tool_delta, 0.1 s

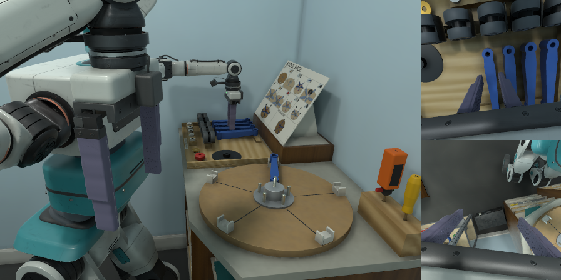R -104 227 368, 0 100 0, 22 0 98, 128. L 97 494 1344, 0 100 0, -14 0 99, 35. Base. Camera 1350, 0 39 92, 100 0 0

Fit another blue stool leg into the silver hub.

L499499500 B500500500
